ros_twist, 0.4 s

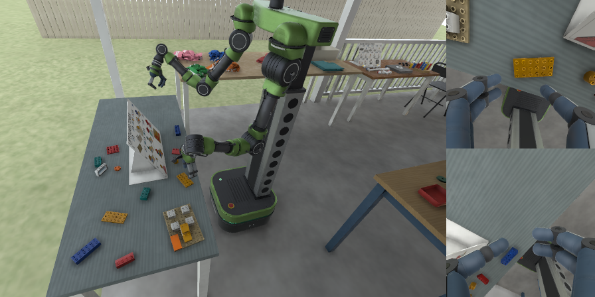R 551 -437 222, 0 0 -100, -76 -65 0, 30, tips 0 -24 130, 12 23 131, -12 23 130. L 481 249 101, 0 -2 -100, 24 -97 2, 56, tips 0 37 146, 12 -36 146, -12 -35 147. Base. Camera 604 980 879, -28 -71 -65, -95 31 8

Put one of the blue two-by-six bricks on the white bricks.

right_twist: {linear: {x: 0.000, y: -0.001, z: 0.000}, angular: {x: 0.00, y: 0.00, z: 0.00}}
right_gripper: {position: 0.031}
right_thumb: {thumb_x: 0.000, thumb_y: 0.000, thumb_z: 0.000}
right_index: {index_x: 0.000, index_y: 0.000, index_z: 0.000}
right_middle: {middle_x: 0.000, middle_y: 0.000, middle_z: 0.000}
left_twist: {linear: {x: 0.076, y: -0.266, z: 0.000}, angular: {x: 0.16, y: -0.53, z: -1.27}}
left_gripper: {position: 0.056}
left_thumb: {thumb_x: 0.000, thumb_y: 0.000, thumb_z: 0.000}
left_index: {index_x: 0.000, index_y: 0.000, index_z: 0.000}
left_middle: {middle_x: 0.000, middle_y: 0.000, middle_z: 0.000}
cmd_vel: {linear: {x: 0.000, y: 0.000}, angular: {z: 0.000}}
